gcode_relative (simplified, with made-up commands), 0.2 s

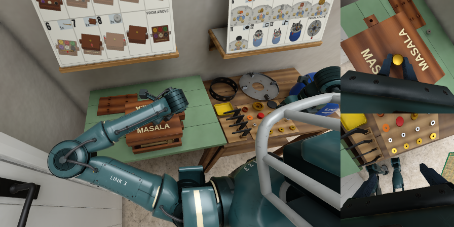R 320 -201 153, 0 0 -100, 0 -100 0, 110. L 372 334 162, 34 45 -83, 80 -61 0, 27. Base. Camera 33 263 686, 54 -1 -84, -6 -100 -3

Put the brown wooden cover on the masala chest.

T2 G91 G1 X-0.1 Y0.0 Z-4.8 A0.0 B0.0 C0.0 S17.9
